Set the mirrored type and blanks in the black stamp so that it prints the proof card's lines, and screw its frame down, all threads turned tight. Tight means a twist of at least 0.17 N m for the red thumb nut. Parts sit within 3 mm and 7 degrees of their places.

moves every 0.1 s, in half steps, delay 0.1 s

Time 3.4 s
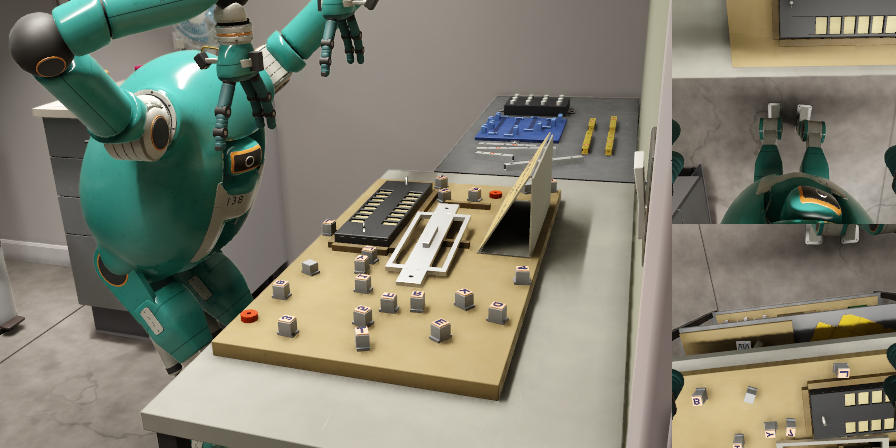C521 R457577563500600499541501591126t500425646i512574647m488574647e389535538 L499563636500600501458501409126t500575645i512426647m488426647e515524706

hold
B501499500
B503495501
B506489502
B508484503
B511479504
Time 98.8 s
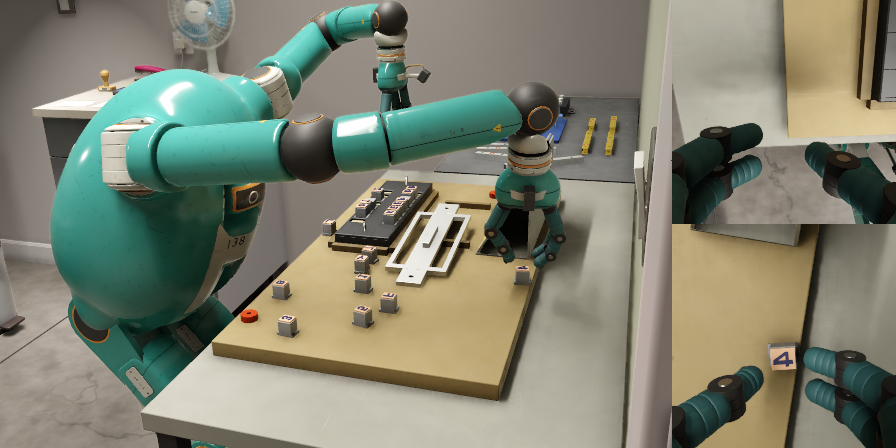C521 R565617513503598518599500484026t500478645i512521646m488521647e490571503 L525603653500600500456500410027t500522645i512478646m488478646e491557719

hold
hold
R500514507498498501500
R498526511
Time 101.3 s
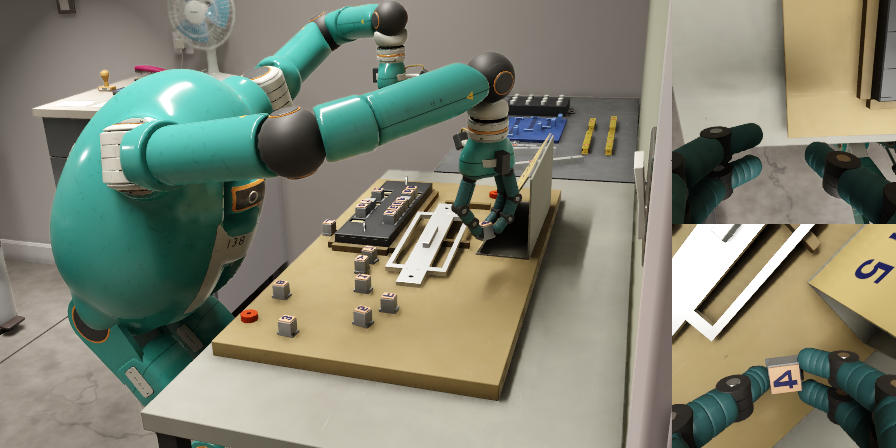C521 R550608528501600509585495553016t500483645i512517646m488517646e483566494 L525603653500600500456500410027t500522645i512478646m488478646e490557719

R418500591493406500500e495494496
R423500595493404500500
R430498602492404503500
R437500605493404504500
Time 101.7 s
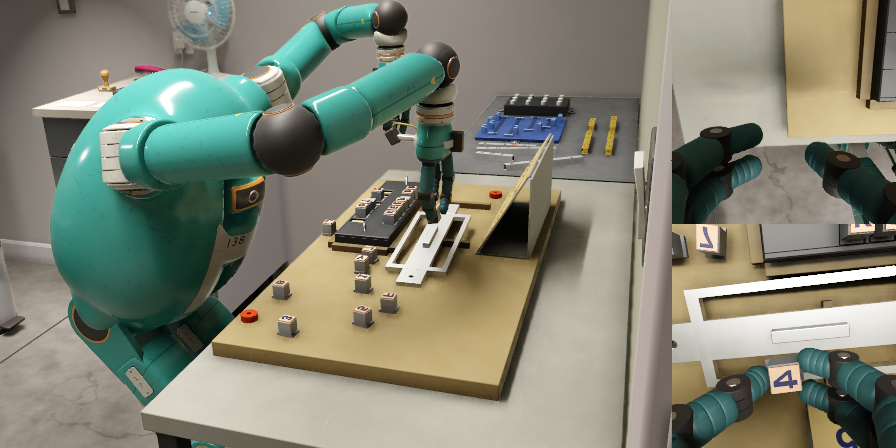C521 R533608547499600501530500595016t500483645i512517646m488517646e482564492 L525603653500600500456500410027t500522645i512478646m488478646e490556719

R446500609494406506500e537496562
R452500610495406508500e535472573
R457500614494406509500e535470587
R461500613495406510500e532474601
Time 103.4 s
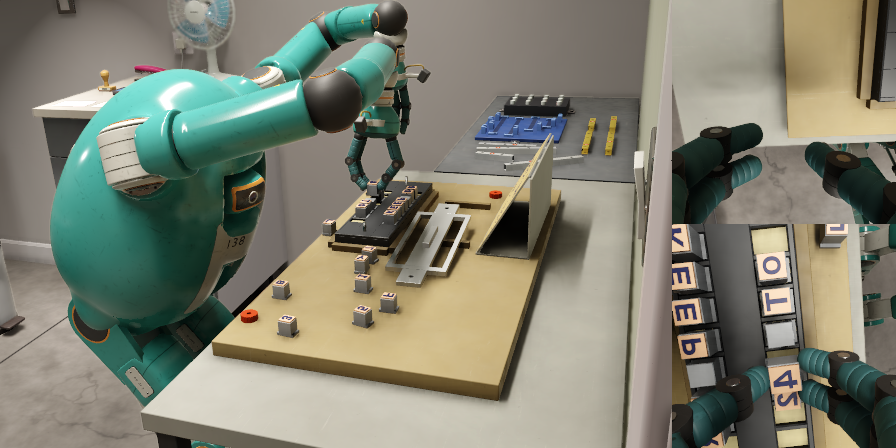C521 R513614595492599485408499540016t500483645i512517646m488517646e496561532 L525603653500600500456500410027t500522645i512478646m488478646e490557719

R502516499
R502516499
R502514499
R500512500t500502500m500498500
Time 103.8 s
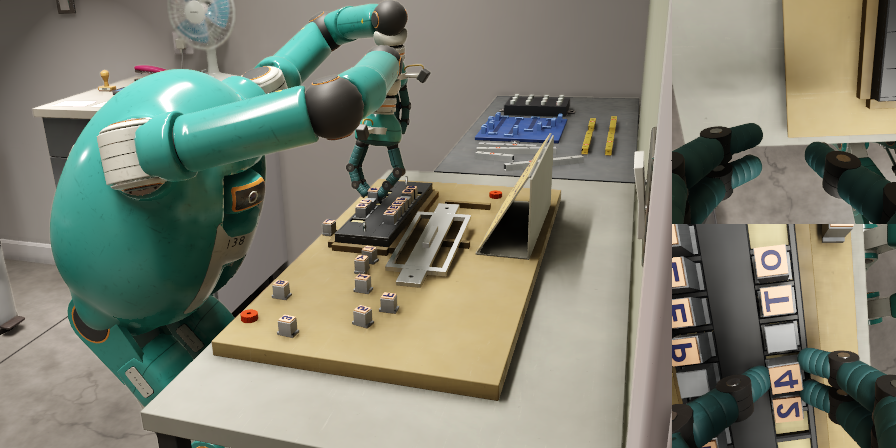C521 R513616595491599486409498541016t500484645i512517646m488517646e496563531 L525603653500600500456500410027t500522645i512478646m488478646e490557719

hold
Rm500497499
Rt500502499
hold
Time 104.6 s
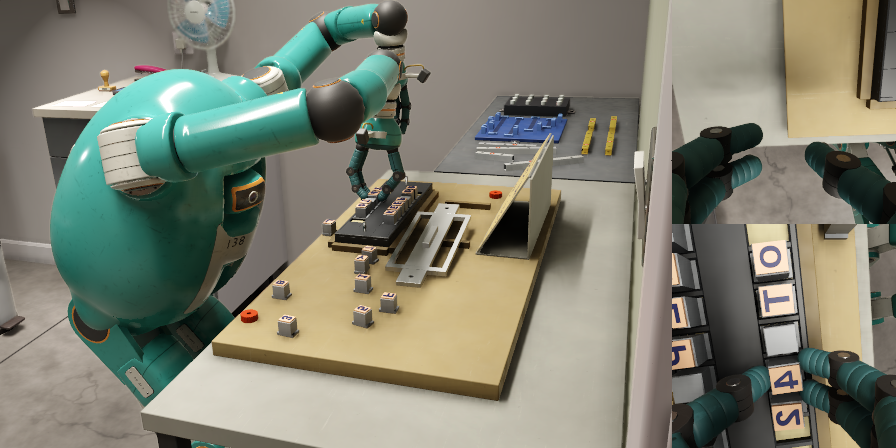C521 R513618595491599486409498541016t500484645i512517646m488517646e497564531 L525603653500600500456500410027t500522645i512478646m488478646e490557719

Rt500497500i500503500m500503500
Rt500497499i500503499
Rt500498500
Ri500500499
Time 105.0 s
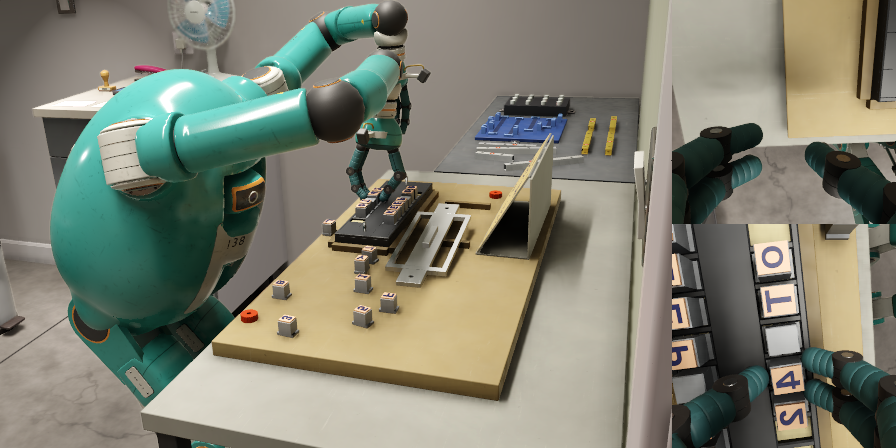C521 R513618595491599485409498541022t500481645i512520646m488520647e497564531 L525603653500600500456500410027t500522645i512478646m488478646e491557719

Rt500498500i500500501
Rt500498500
Ri500501501
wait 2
R501480497t500497500i500503500m500503500
R499462487502502499500
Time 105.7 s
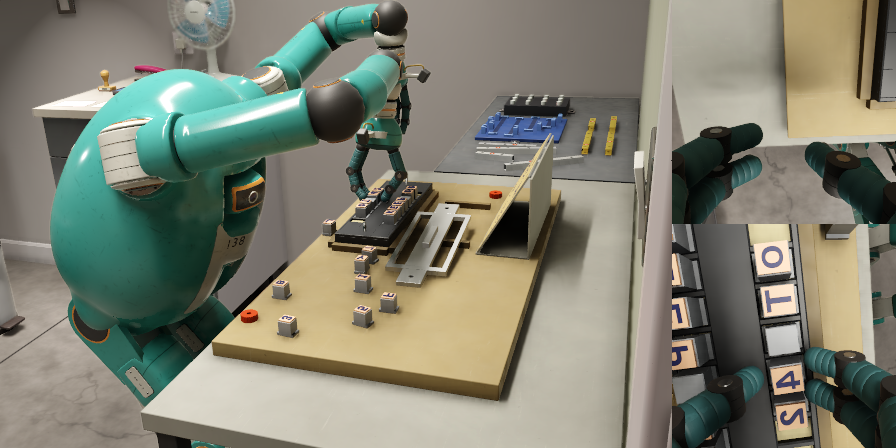C521 R513618595491599485409498541026t500478645i512521647m488521647e497564531 L525603653500600500456500410027t500522645i512478646m488478646e491557719

R495456451504504495500e486474442
R488462412506506494500e473476403
R486474383508510495500e461488377
R484488372508510495500e450506368
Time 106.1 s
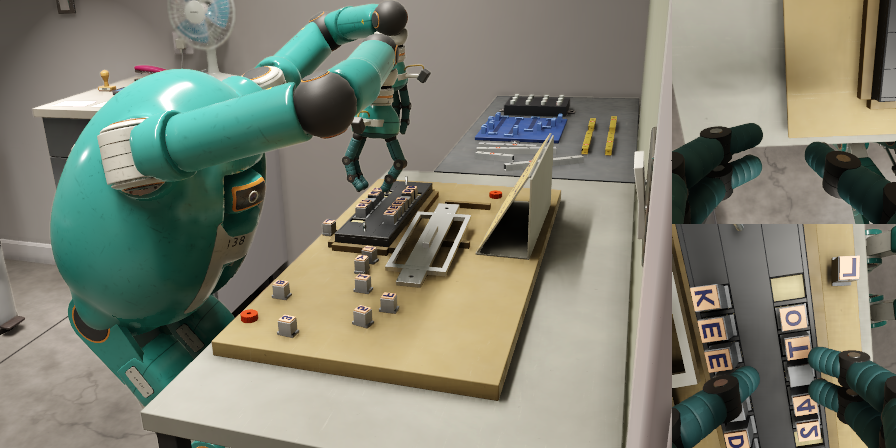C521 R511609578494599490411499545031t500475645i512524647m488523647e491559513 L525603653500600500456500410027t500522645i512478646m488478646e490557719

R484498372508510495500e438512371
R485506374508510495500e427514380
R486518378507508496500e422518391
R486526390507508496500
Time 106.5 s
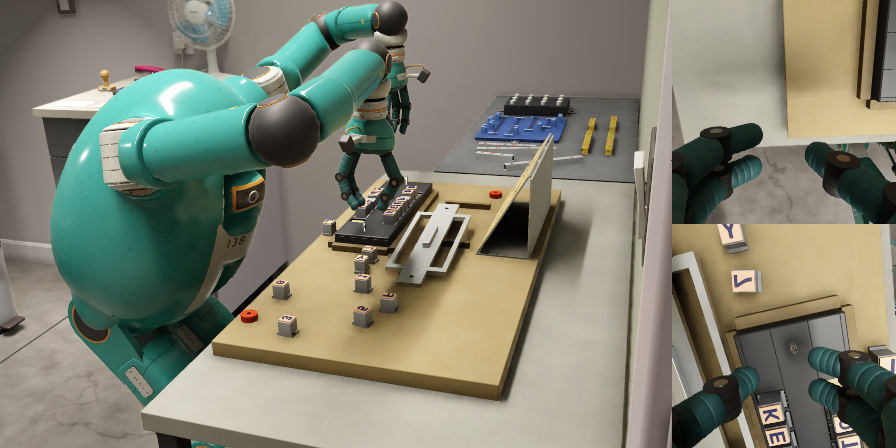C521 R509609554498600497414500550031t500475645i512524647m488523647e481561492 L525603653500600500456500410027t500522645i512478646m488478646e490557719

R491534427505506497500
R496538464
R499526491
R500510500
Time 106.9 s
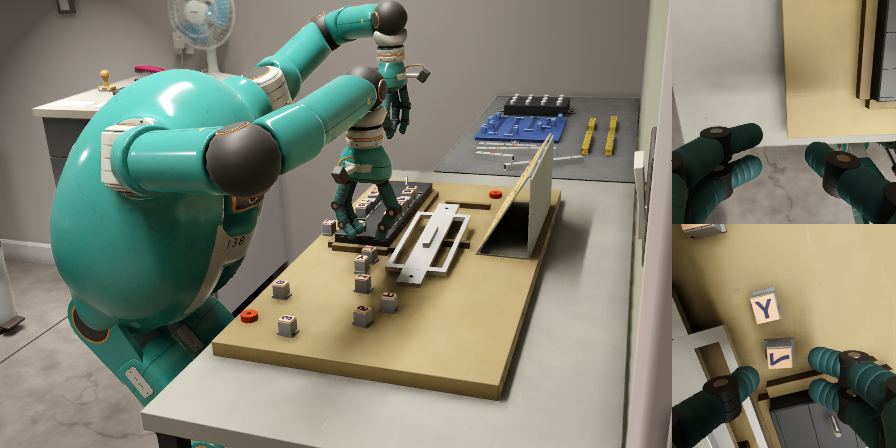C521 R508616541500600500415500553031t500475645i512524647m488523647e469566477 L525603653500600500456500410027t500522645i512478646m488478646e490557719

hold
hold
R502516496t500504500i500495500m500496500
R503532493501502497500i500494500m500495500
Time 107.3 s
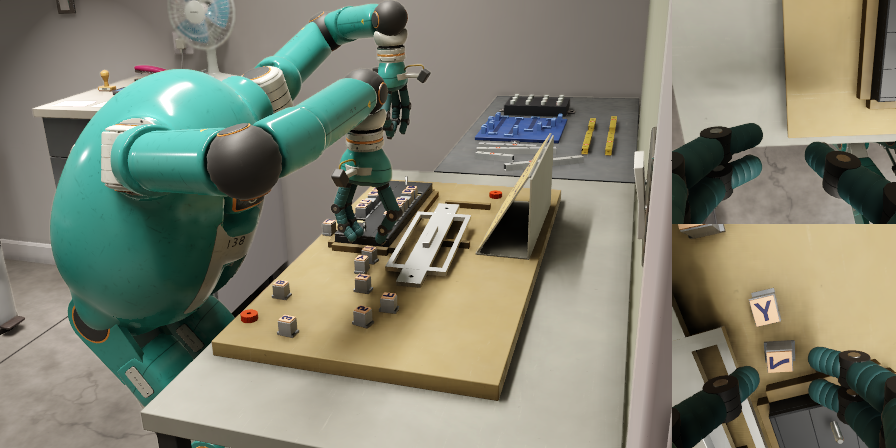C521 R508618541500600500415500553030t500476645i512523647m488523647e469567477 L525603653500600500456500410027t500522645i512478646m488478646e490557719

R501532494t500504500m500495500
R501522497500500500500t500504500i500496500m500495500
R500514500t500501500m500499500
R501508502t500504499i500496499m500497499
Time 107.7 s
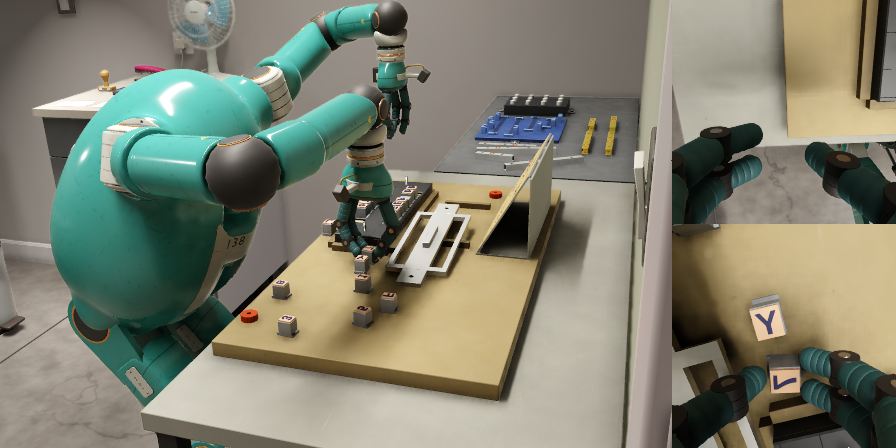C521 R508623540500600500415500553019t500481645i512517647m488517647e469570476 L525603653500600500456500410027t500522645i512478646m488478646e491557719

Rt500501500i500498500m500499500
Rt500504499i500497499m500496499
Rt500502499i500498499m500498499
Rm500498499
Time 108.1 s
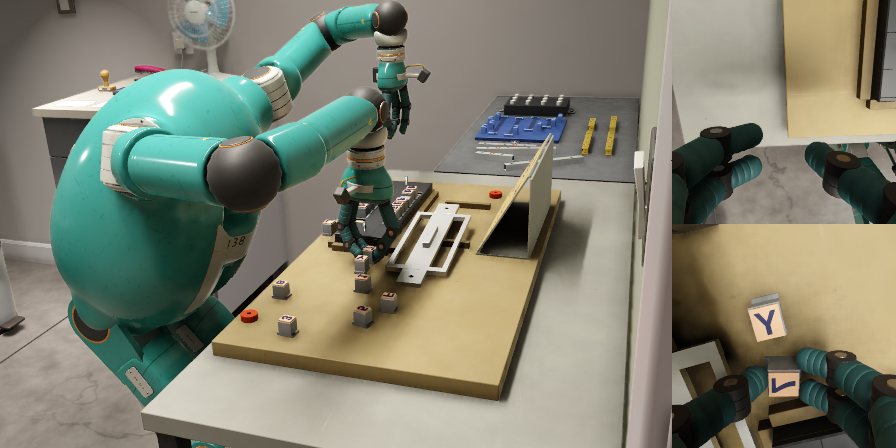C521 R508624540500600500415500553017t500482645i512515647m488516646e469571476 L525603653500600500456500410027t500522645i512478646m488478646e491557719

R500498500m500498500
R500482500t500502500
R500460507500498500500
R506442534500494500500
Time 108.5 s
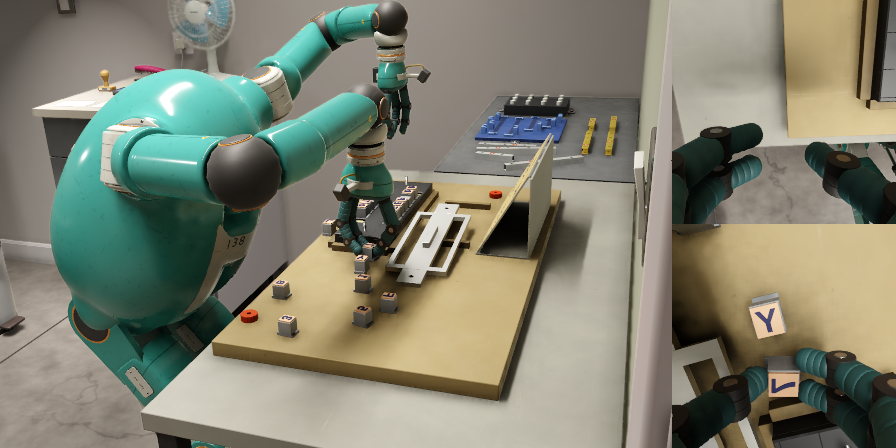C521 R508620541500600500415500553016t500482645i512515646m488516647e469569477 L525603653500600500456500410027t500522645i512478646m488478646e491557719

R510436567500490500500e546464549
R515450597501488502500e562464570
R517468615501486502500t500503499i500498500m500498499
R518484624502486499500
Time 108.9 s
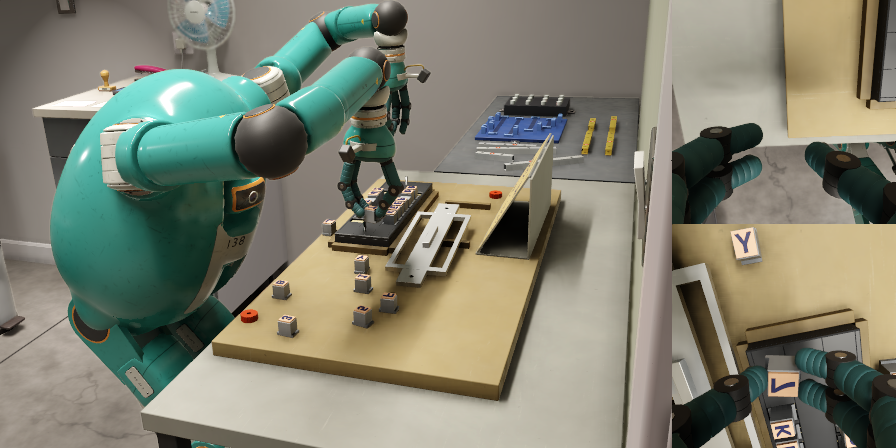C521 R511609560499600500411499545016t500482645i512515646m488516647e481562491 L525603653500600500456500410027t500522645i512478646m488478646e491557719

R518492624502486499500
R519498626503486501500t500503499i500497499e555492607
R518502624503486501500t500504499m500497499e544492609
R518504620502488499500e535496609
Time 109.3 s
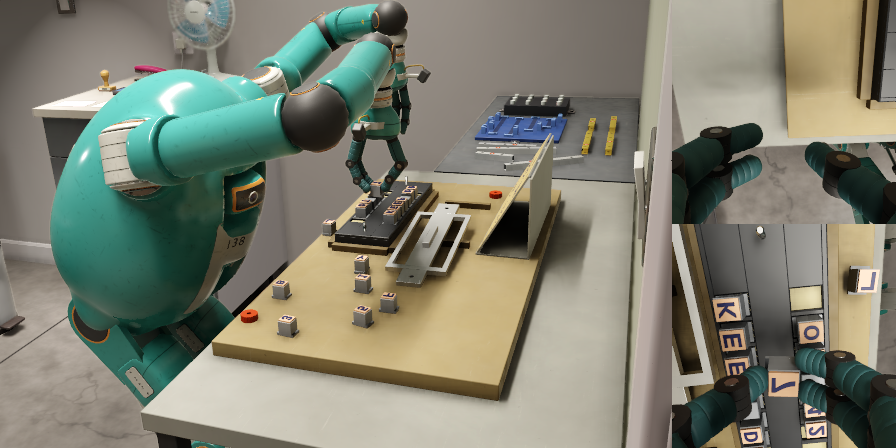C521 R514608587499600501407499536016t500482645i512515646m488516646e493561515 L525603653500600500456500410027t500522645i512478646m488478646e491557719

R515506607502488499500e525500601
R511512579502492499500
R507516548502494499500
R504510521
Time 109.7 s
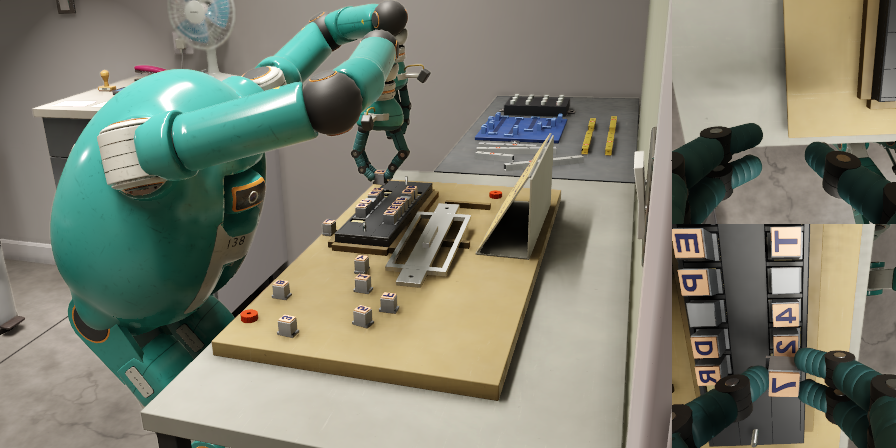C521 R516610603499600501405499530015t500483645i512515646m488516646e496561530 L525603654500600500456500410027t500522645i512478646m488478646e491557719

Rt500503499
hold
hold
R499510498502498499500m500498499
R499518498502496499500
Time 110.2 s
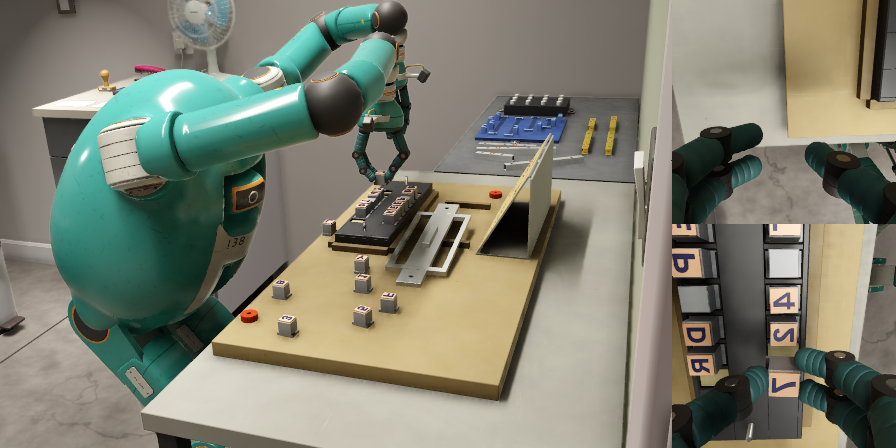C521 R516611605499600501404499529015t500483645i512515646m488516646e496562532 L525603653500600500456500410027t500522645i512478646m488478646e491557719

R499522498500496500500
R500520500500496500500
R500518500m500497499
R500516500
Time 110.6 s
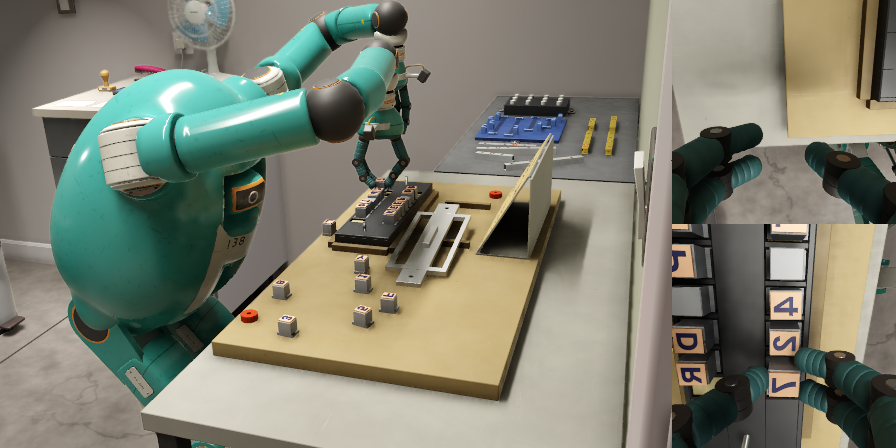C521 R516615605499600502404499526015t500483645i512515646m488516646e497564531 L525603653500600500456500410027t500522645i512478646m488478646e491557719

R502514499
R502510499
R500504500
hold
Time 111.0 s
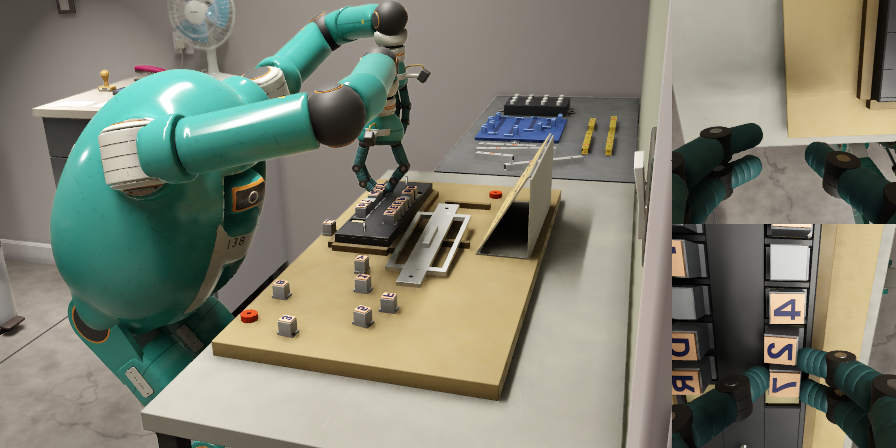C521 R516618605500600502403499526016t500483645i512515646m488516646e497566531 L525603653500600500456500410027t500522645i512478646m488478646e491557719

hold
Rt500502500i500498500m500498500
Rt500501500i500499500m500499500
Rt500499500i500501500m500501500
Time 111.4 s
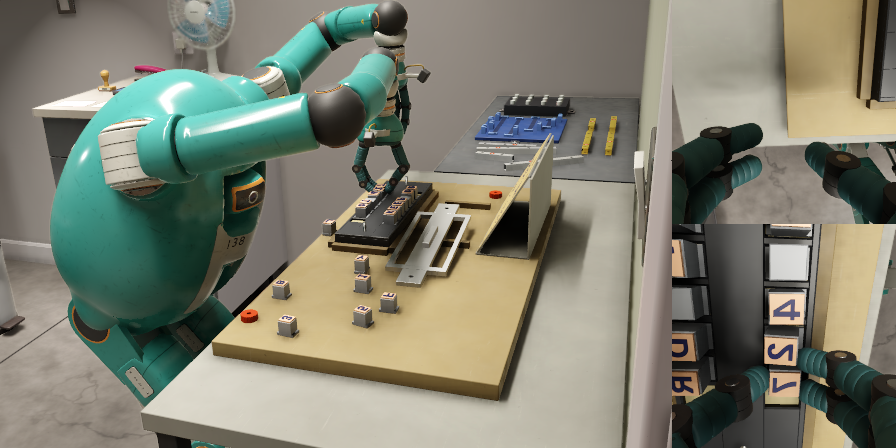C521 R516618605500600502403499526016t500483645i512515646m488516646e497566531 L525603653500600500456500410027t500522645i512478646m488478646e491557719

Rt500498500i500502500m500502500
Rt500496500i500503500m500503500
Ri500503500m500503500
Rt500498500
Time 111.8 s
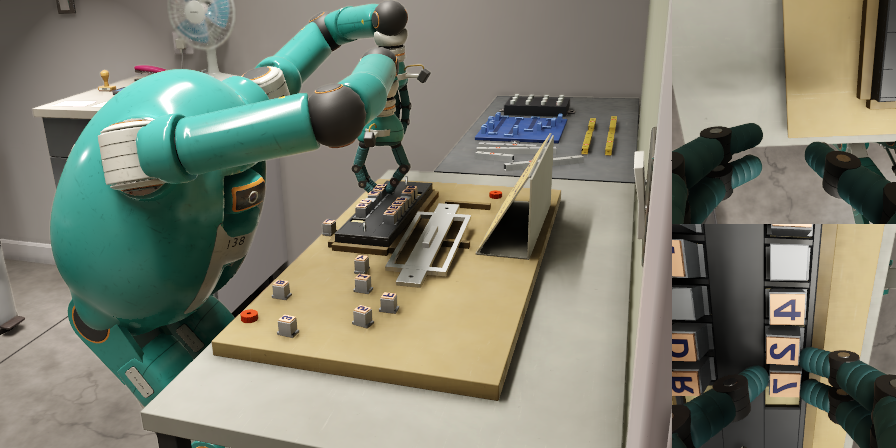C521 R516618605500600502403499526021t500480645i512518647m488518647e497566531 L525603653500600500456500410027t500522645i512478646m488478646e491557719

Ri500502500
Rm500501500
Rt500499500m500501500
hold
Rm500501500
hold
R500496500t500498500i500503500m500503500
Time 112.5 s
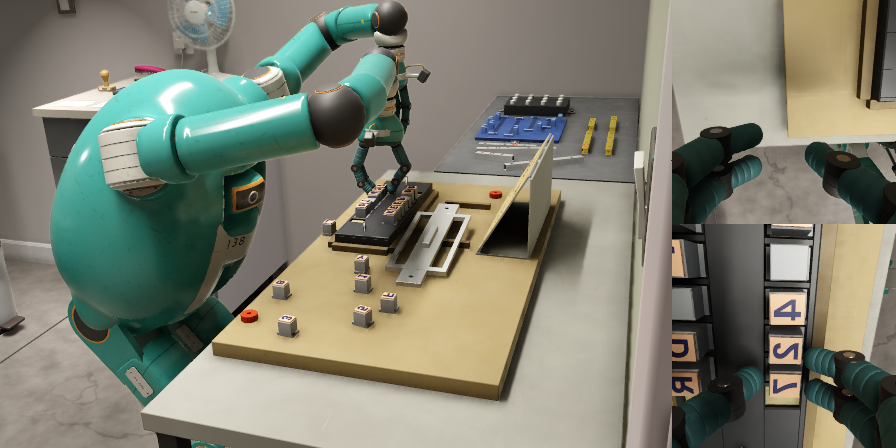C521 R516618605500600502403499526026t500478645i512521647m488521647e497566531 L525603653500600500456500410027t500522645i512478646m488478646e491557719

R501482497499504498500
R498466489500512500500t500498500
R492462458498532501500
R488466422498554501500e481470427
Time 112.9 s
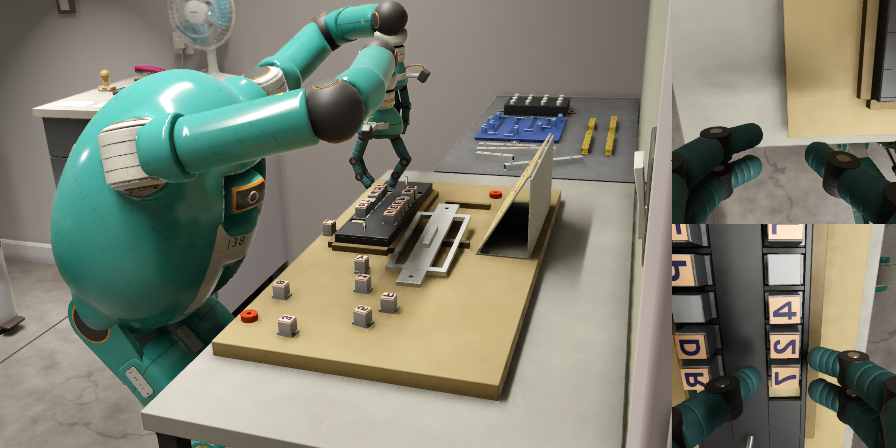C521 R515612601500600502407500537030t500476645i512523647m488523647e496563528 L525603654500600500456500410027t500522645i512478646m488478646e490557719

R483476397499568503500e469474401
R478484385498572504500e461482392
R476494382498574504500e454488396
R479496383498574504500
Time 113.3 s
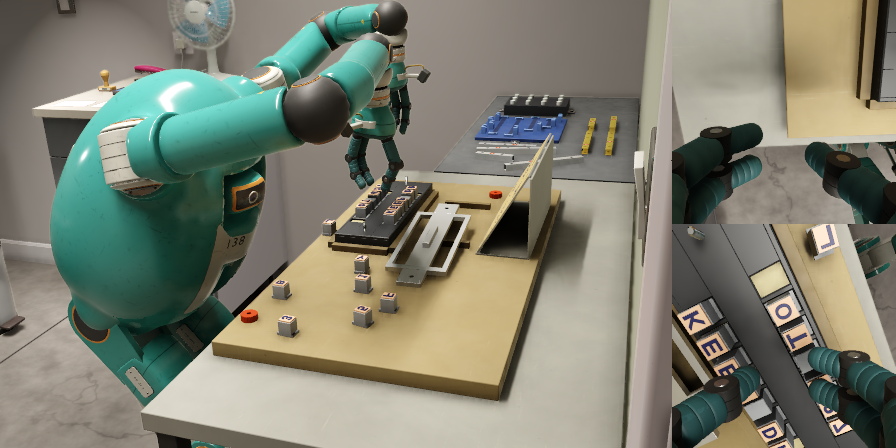C521 R512608581500600501432499574031t500476645i512523647m488524647e491559511 L525603653500600500456500410027t500522645i512478646m488478646e490557719

R479500383498574504500
R479502383497576502500
R479506383497576502500e425496413
R480510384499574503500e416496418
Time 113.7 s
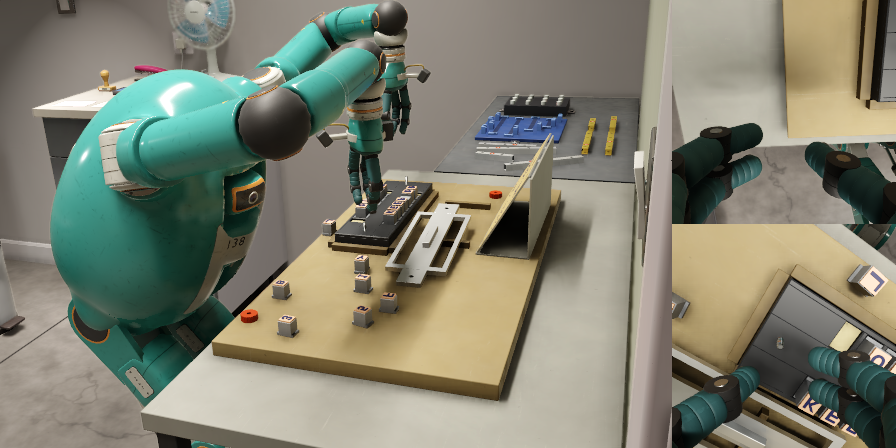C521 R508608555500600501482500598031t500476645i512523647m488524647e478558490 L525603653500600500456500410027t500522645i512478646m488478646e490557719

R481518393498570501500
R481528405497564502500
R489532438498546501500
R495536470500526500500
